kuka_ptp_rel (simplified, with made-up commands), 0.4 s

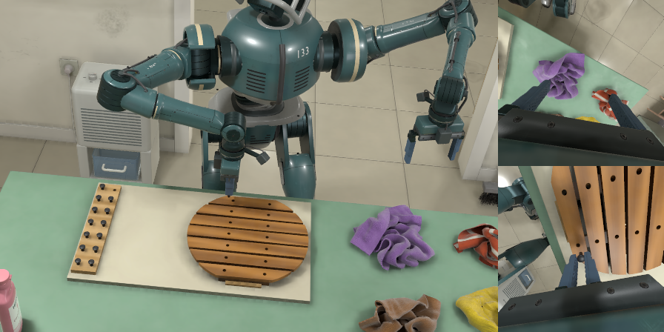R joints 107 47 -113 128 -87 75 3, 343 -163 871, 0 0 -100, 97 -25 0, 14. L joints -30 129 32 100 122 -80 28, 438 339 1018, 0 0 -100, 0 100 0, 110. Torso joints 323. Base. Camera 1766 -457 2218, -73 18 -66, 18 98 6

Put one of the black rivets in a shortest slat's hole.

R: PTP_REL {A1 -0.27, A2 -1.03, A3 0.28, A4 -0.02, A5 -0.03, A6 -0.09, A7 1.03}
R: GRIP(7.4)
L: PTP_REL {A1 -0.05, A2 -0.02, A3 -0.01, A4 -0.06, A5 -0.01, A6 0.01, A7 -0.07}
